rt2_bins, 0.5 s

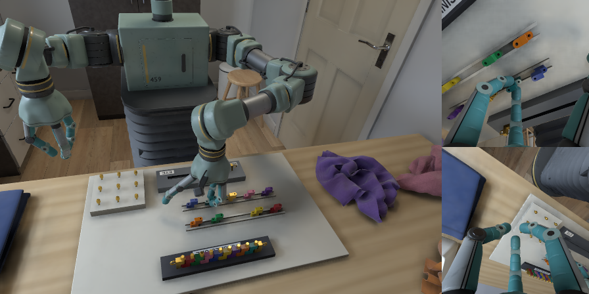R 417 -286 165, 0 0 -100, 1 100 0, 18, tips 0 -17 146, 14 9 146, -14 9 146. L 524 45 38, 0 0 -100, -1 -100 0, 74, tips 0 111 126, 11 -5 147, -11 -4 147. Base. Camera 987 -84 584, -75 24 -62, 26 96 6

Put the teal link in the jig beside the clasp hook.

0 128 128 128 128 128 128 222 128 128 128 128 128 128 128 128 128 104 144 155 125 95 127 149 128 128 128 128 128 128 128 128 128 128 128 128
